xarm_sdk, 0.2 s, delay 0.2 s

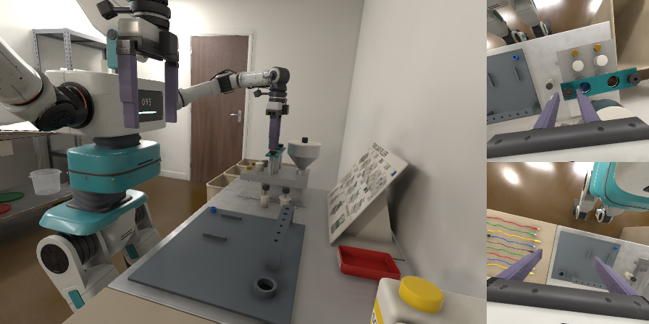R 330 -252 348, 0 0 -100, 0 100 0, 128. L 524 267 229, 1 1 -100, 15 99 1, 42. Base. Camera 618 -711 394, -21 95 -24, 97 22 6
right.set_servo_cartesian([330.1, -251.9, 347.8, 179.9, 0.0, 180.0])
right.set_gripper_position(850)
left.set_servo_cartesian([523.6, 266.9, 229.3, 179.6, 0.3, 171.6])
left.set_gripper_position(282)
base.move(0.0, 0.0, 0.0)

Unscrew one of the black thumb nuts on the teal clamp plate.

right.set_servo_cartesian([330.5, -252.3, 347.5, 180.0, 0.0, 180.0])
left.set_servo_cartesian([522.5, 268.4, 208.9, 179.5, -0.1, 170.8])
